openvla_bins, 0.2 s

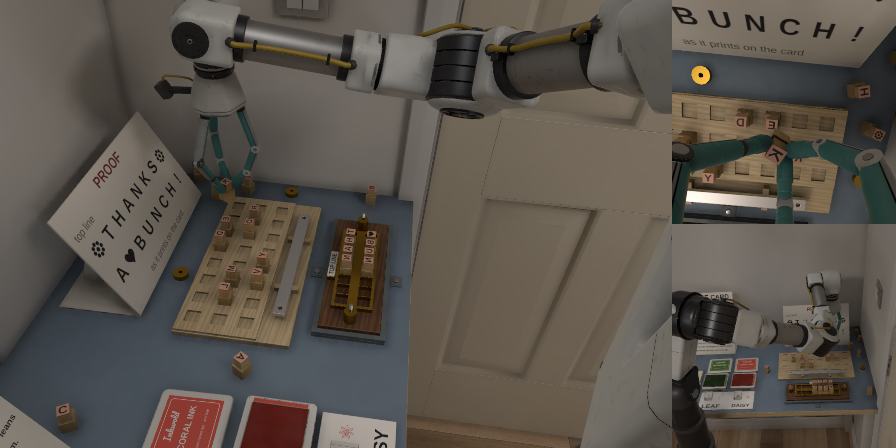R -185 -73 970, -3 76 65, 52 -55 66, 9, tips 0 -19 200, 5 4 199, -5 4 199. Base. Camera 691, 5 -77 -64

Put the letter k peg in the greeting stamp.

140 134 122 130 72 78 0 128 128 128 128 128 128 128 128 128 128 128 128
